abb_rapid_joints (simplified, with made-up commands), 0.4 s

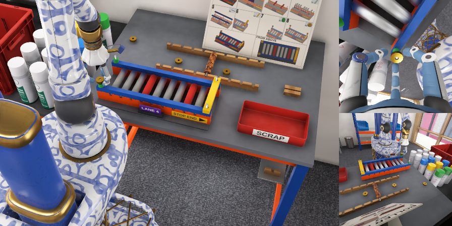R joints -31 8 -13 139 3 34 -168, 331 94 104, -1 0 -100, -100 -7 1, 40, tips 0 -28 146, 24 14 147, -24 14 146. Torso joints 538. Base. Camera -529 -518 1077, 61 25 -75, 36 -93 -1
MoveAbsJ [-31.4,7.9,-12.7,139.2,2.9,33.6,-167.8], v10, fine, tool0;
g_MoveTo 39.7;
Set_thumb [0.0,-27.6,146.2];
Set_index [24.5,14.3,146.5];
Set_middle [-23.7,14.0,146.4];
Set_torso [537.7];
Set_base [0.0,0.0,0.0];

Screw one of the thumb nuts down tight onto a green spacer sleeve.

MoveAbsJ [-1.9,8.5,18.4,139.3,-5.5,33.3,-171.7], v400, fine, tool0;
g_MoveTo 39.5;
Set_thumb [0.0,-26.9,146.1];
Set_index [24.9,14.0,146.3];
Set_middle [-23.9,14.1,146.5];
